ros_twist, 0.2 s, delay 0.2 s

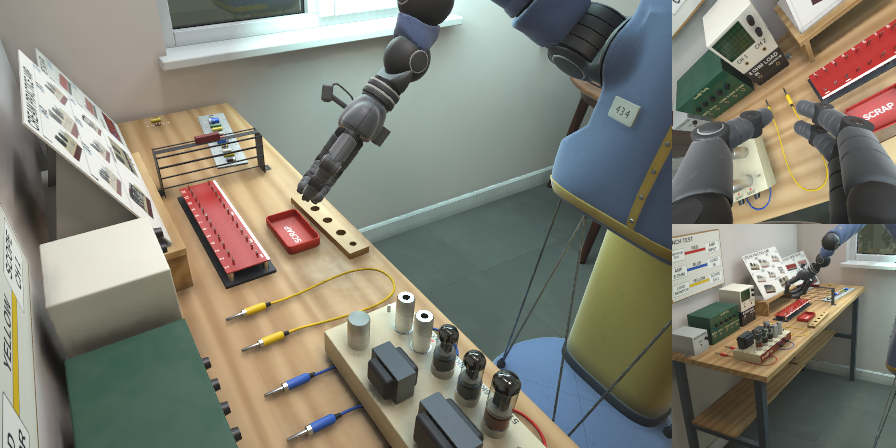R 779 -137 206, 70 9 -70, -36 -81 -46, 29, tips 0 -26 176, 15 25 178, -15 25 178. Base. Camera 1053 538 632, -35 -75 -57, -90 43 -1

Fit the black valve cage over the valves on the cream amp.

twist: {linear: {x: 0.040, y: -0.238, z: -0.002}, angular: {x: -0.50, y: 0.24, z: 0.18}}
gripper: {position: 0.029}
thumb: {thumb_x: 0.000, thumb_y: 0.000, thumb_z: 0.000}
index: {index_x: 0.000, index_y: 0.000, index_z: 0.000}
middle: {middle_x: 0.000, middle_y: 0.000, middle_z: 0.000}
cmd_vel: {linear: {x: 0.000, y: 0.000}, angular: {z: 0.00}}
